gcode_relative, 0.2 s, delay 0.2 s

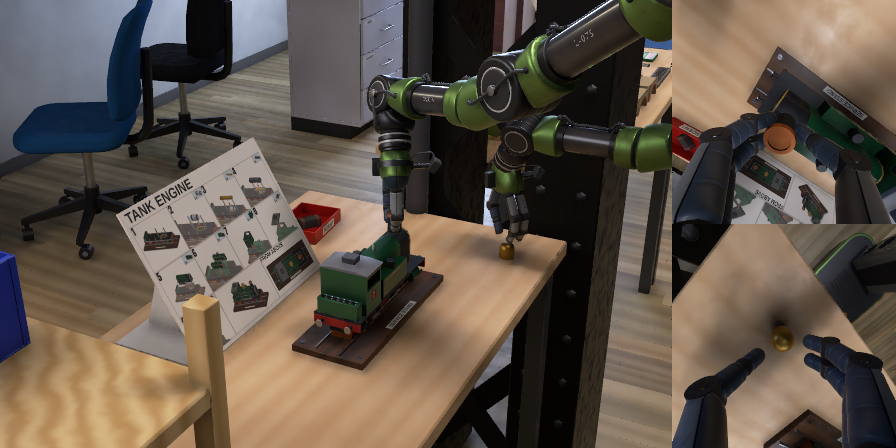R 473 -299 909, -11 8 -99, -78 62 14, 42, tips 0 -30 146, 12 29 147, -12 29 147. L 614 -50 1007, 6 -13 -99, -49 86 -14, 17, tips 0 18 144, 12 -17 146, -12 -16 146. Base. Camera -82 1416 1756, 44 -79 -42, -88 -48 -2

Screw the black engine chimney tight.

T1 G91 G1 X0.0 Y0.0 Z0.0 A0.0 B0.0 C0.0 S41.2
T2 G91 G1 X1.0 Y0.1 Z0.1 A0.2 B-0.3 C-23.7 S2.1
